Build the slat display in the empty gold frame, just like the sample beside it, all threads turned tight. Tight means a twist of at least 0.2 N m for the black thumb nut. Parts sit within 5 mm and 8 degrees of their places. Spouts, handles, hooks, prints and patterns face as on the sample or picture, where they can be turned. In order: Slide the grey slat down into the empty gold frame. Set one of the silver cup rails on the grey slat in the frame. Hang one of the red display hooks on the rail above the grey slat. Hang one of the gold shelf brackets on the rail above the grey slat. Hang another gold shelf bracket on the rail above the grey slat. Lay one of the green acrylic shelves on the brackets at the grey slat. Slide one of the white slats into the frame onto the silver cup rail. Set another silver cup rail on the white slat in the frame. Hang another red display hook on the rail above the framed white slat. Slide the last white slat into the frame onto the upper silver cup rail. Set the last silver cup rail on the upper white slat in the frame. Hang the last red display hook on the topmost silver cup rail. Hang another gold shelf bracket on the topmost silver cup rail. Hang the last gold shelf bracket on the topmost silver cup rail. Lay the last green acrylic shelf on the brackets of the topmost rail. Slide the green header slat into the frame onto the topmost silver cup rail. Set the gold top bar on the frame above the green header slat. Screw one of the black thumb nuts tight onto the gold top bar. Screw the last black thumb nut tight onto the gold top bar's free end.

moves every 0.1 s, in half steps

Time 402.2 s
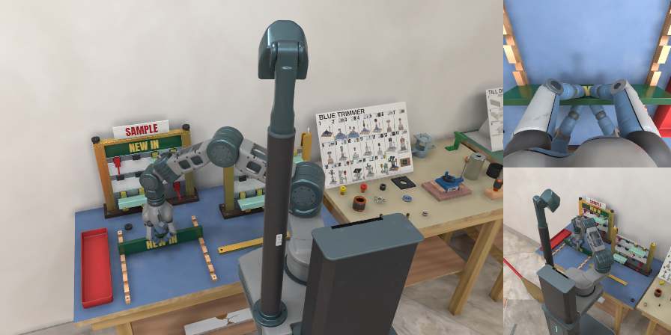C533 R427761529500600500410500544018t500481655i519500656m500519656r482500656e488658516

R504466502
R523448507
R542436514
R562426523
R573426525
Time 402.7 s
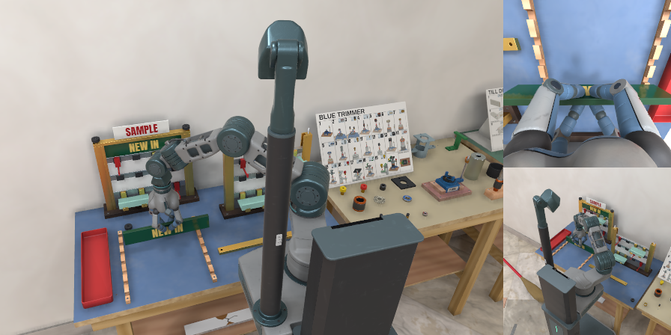C533 R433749531499600500410499544018t500481655i519500656m500519656r482500656e497648516

R578426527
R578426527e579452502
R579428528e583460500
R579428528
R579428528
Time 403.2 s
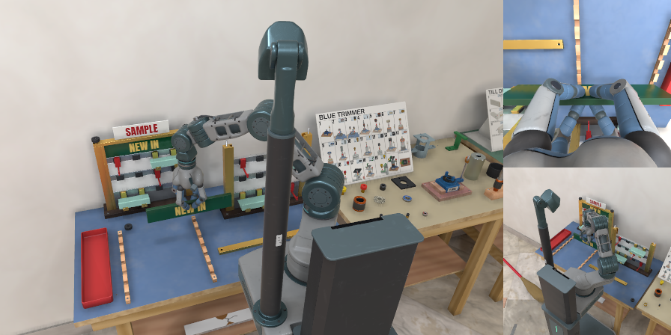C533 R456728539499600500410499544018t500481655i519500656m500519656r482500656e519635516

R577428529
R580428533
R579428535
R579430535
R578432538499500498500
